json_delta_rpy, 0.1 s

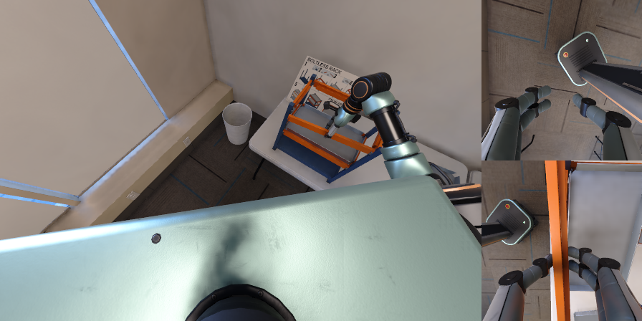R 442 -436 357, 2 2 -100, 76 -65 0, 15, tips 0 -17 145, 12 15 146, -12 15 147. L 125 242 208, -3 -7 -100, -59 -81 8, 32, tips 0 25 145, 12 -24 147, -12 -24 146. Base. Camera 111 -10 928, 41 -6 -91, -15 -99 0

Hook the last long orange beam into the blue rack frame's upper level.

{"right": {"position": {"x": 0.4, "y": 0.0, "z": 2.6}, "rotation": {"roll": 0.8, "pitch": -0.6, "yaw": 0.1}, "grip": 0.00}}
